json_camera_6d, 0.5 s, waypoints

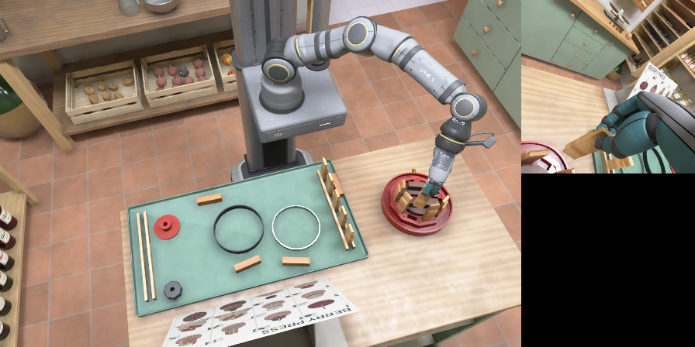R 420 38 1011, 3 54 84, -53 72 -45, 3, tips 11 32 104, 18 47 105, 4 49 105. Base. Camera 1128, -5 -52 -85
{"arm": {"position": [0.420, 0.038, 1.011], "rotation": [0.849, 0.431, -0.306, -0.528, 0.720, -0.450], "gripper": 0.003, "thumb": [0.011, 0.032, 0.104], "index": [0.018, 0.047, 0.105], "middle": [0.004, 0.049, 0.105]}, "base": [0.000, 0.000, 0.000]}

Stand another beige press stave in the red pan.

{"arm": {"position": [0.432, 0.072, 1.077], "rotation": [0.850, 0.427, -0.307, -0.526, 0.722, -0.450], "gripper": 0.000, "thumb": [0.011, 0.046, 0.099], "index": [0.018, 0.042, 0.103], "middle": [0.004, 0.042, 0.102]}, "base": [0.000, 0.000, 0.000]}
